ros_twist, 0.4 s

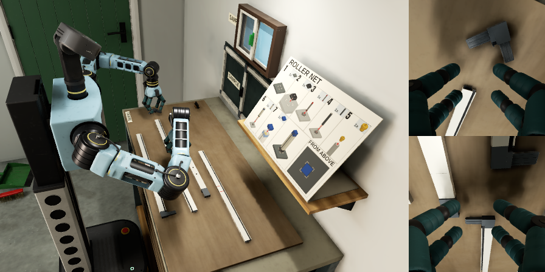R 412 -1 74, 1 26 -96, -100 1 0, 37, tips 18 -26 131, 19 26 131, -19 26 131, -19 -26 131. L 391 371 67, 1 -6 -100, 95 33 -1, 36, tips 19 26 131, 19 -27 131, -19 -26 131, -19 26 131. Base. Camera 122 -1026 937, 30 74 -60, 94 -34 6

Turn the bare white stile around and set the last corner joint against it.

right_twist: {linear: {x: 0.121, y: -0.248, z: 0.008}, angular: {x: -0.26, y: 0.01, z: 0.00}}
right_gripper: {position: 0.037}
right_thumb: {thumb_x: 0.000, thumb_y: 0.000, thumb_z: 0.000}
right_index: {index_x: 0.000, index_y: 0.000, index_z: 0.000}
right_middle: {middle_x: 0.000, middle_y: 0.000, middle_z: 0.000}
right_ring: {ring_x: 0.000, ring_y: 0.000, ring_z: 0.000}
left_twist: {linear: {x: 0.002, y: 0.104, z: -0.002}, angular: {x: 0.53, y: 0.40, z: 0.89}}
left_gripper: {position: 0.036}
left_thumb: {thumb_x: 0.000, thumb_y: 0.000, thumb_z: 0.000}
left_index: {index_x: 0.000, index_y: 0.000, index_z: 0.000}
left_middle: {middle_x: 0.000, middle_y: 0.000, middle_z: 0.000}
left_ring: {ring_x: 0.000, ring_y: 0.000, ring_z: 0.000}
cmd_vel: {linear: {x: 0.000, y: 0.000}, angular: {z: 0.000}}
